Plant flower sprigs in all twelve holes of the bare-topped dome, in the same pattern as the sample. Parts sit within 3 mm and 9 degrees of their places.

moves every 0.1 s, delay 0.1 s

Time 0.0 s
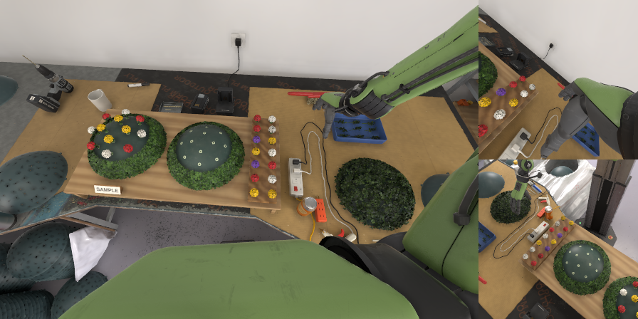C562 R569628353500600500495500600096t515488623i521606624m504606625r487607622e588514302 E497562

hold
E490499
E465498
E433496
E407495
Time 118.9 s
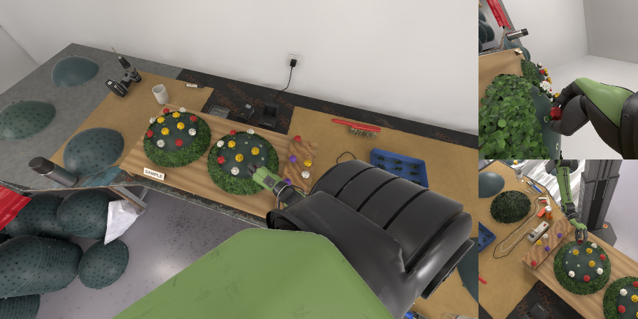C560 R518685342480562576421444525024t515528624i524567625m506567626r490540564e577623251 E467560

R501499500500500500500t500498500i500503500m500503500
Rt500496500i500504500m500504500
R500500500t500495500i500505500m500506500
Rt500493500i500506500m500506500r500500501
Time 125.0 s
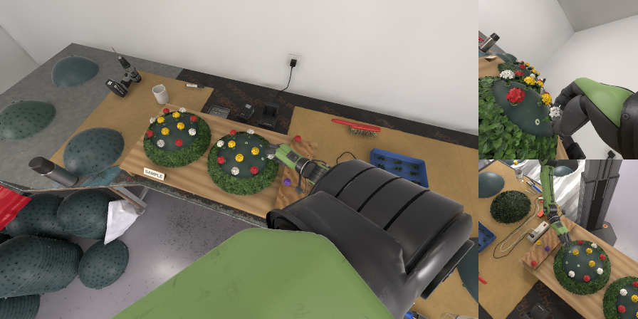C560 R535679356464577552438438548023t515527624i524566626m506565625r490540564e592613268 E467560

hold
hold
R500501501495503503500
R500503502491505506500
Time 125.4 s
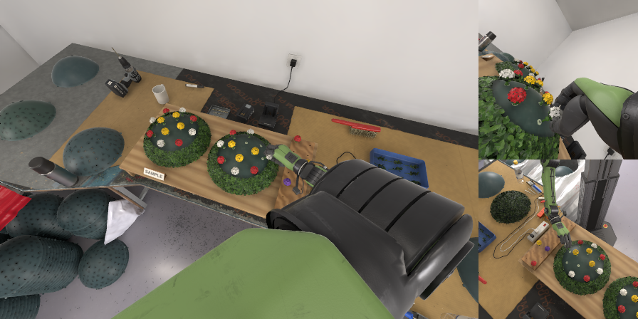C560 R535680356463577553440437549023t515527624i524566626m506565625r490540564e590614268 E467560

R499503502493505505500
R499503502497503502500
R498502501499502501500
R498502501
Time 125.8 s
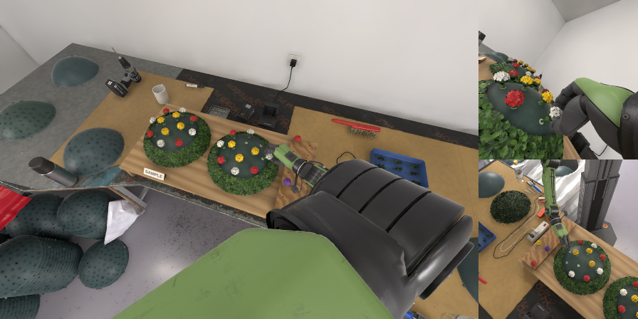C560 R535681357462579548447439558023t515527624i524566626m506565625r490540564e589615268 E467560

R498503501499502500500
R498503501
hold
hold
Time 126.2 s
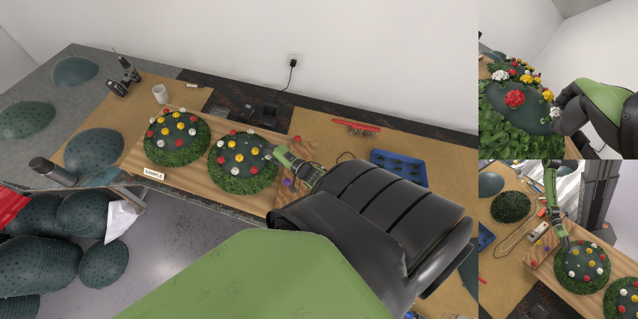C560 R534682357462580548448439560023t515527624i524566626m506565625r490540564e588616268 E467560

hold
R498503500499502500500
R496506501498503501500
R495507501498503501500
R496506501499503500500
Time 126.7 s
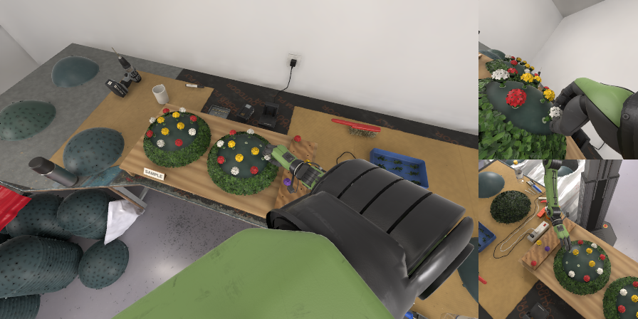C560 R533683358463580547449440562023t515527624i524566626m506565625r490540564e587617267 E467560

Rt500501500
R500500500500500500500t500499500i500501500m500501500
Rt500497500i500503500m500503500
Rt500496500i500504500m500504500
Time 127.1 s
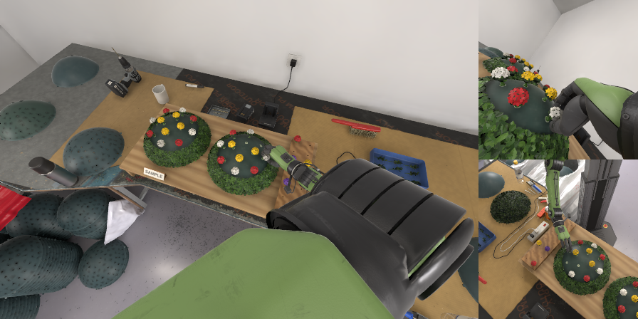C560 R532685358464580547452441564023t515527624i524566626m506565625r490540564e585618267 E467560

Rt500495500i500506500m500505500
Rt500494500i500507500m500508500r500500501
Rt500495500
Rr500500502
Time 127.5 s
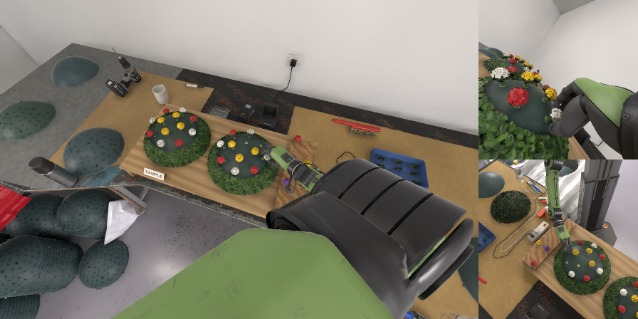C560 R532685358464580547451440564034t515522624i524573626m506571625r490540564e585618267 E467560

hold
R501498499
R504493498502497500500
R511488498503494498500
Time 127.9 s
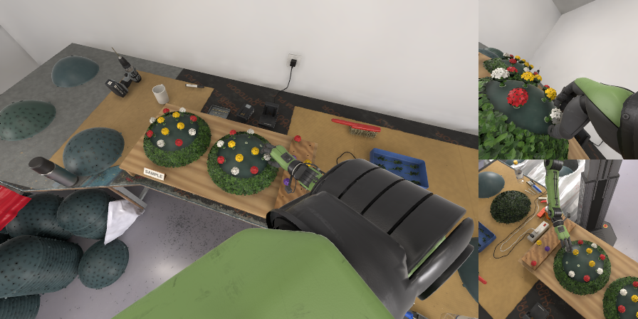C560 R532684358463580547451440564041t515519624i524576626m506575625r490540566e586618267 E467560

R522484498501492493500
R532485498498492488500
R542490499497493486500
R548497500496494485500
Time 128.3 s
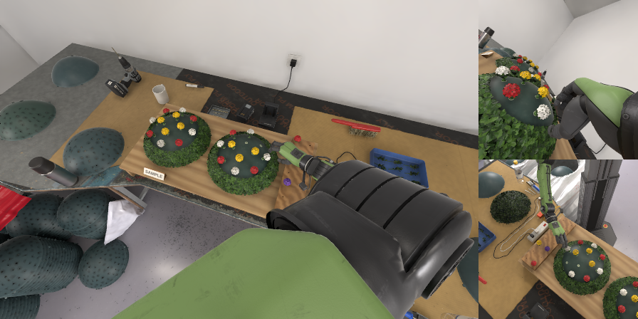C560 R543679357469584543437447557041t515519624i524576626m506575625r490540566e596608270 E467560

R550502500497496485500
R550506501498497485500
R548509501499499486500
R545513500500501486500
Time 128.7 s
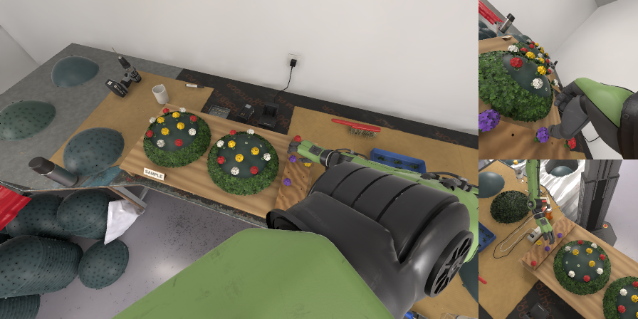C560 R565680357485591538424464555041t515519624i524576626m506575625r490540566e605595277 E467560

R537516499502502487500
R527517499503503488500
R514516500503504492500
R505513500502504495500
